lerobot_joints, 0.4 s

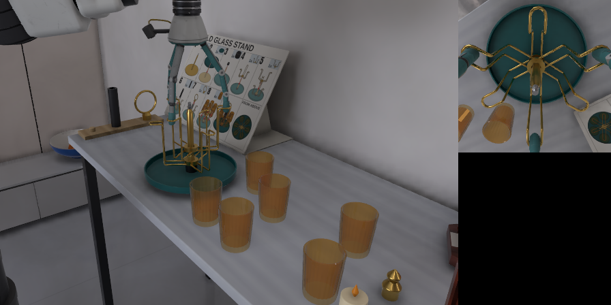R joints 119 69 -113 137 97 -86 66, 428 -275 176, -2 -1 -100, 100 0 -2, 154, tips 0 -83 204, 73 43 203, -71 41 204. Torso joints 313. Base. Camera -395 -708 482, 84 34 -41, 38 -92 1
{"j1.pos": 118.8, "j2.pos": 68.7, "j3.pos": -112.5, "j4.pos": 136.8, "j5.pos": 97.3, "j6.pos": -85.5, "j7.pos": 66.0, "grip.pos": 88, "thumb_x.pos": 0.0, "thumb_y.pos": -82.9, "thumb_z.pos": 203.9, "index_x.pos": 73.5, "index_y.pos": 42.7, "index_z.pos": 202.9, "middle_x.pos": -71.1, "middle_y.pos": 41.3, "middle_z.pos": 203.8, "t1.pos": 313.2, "forward.pos": 0.0, "left.pos": 0.0, "turn_left.pos": 0.0}

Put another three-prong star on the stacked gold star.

{"j1.pos": 117.6, "j2.pos": 68.9, "j3.pos": -113.0, "j4.pos": 137.1, "j5.pos": 95.6, "j6.pos": -84.6, "j7.pos": 66.2, "grip.pos": 100, "thumb_x.pos": 0.0, "thumb_y.pos": -116.8, "thumb_z.pos": 190.4, "index_x.pos": 118.4, "index_y.pos": 67.3, "index_z.pos": 177.3, "middle_x.pos": -118.0, "middle_y.pos": 69.0, "middle_z.pos": 177.7, "t1.pos": 313.3, "forward.pos": 0.1, "left.pos": 0.1, "turn_left.pos": 0.0}
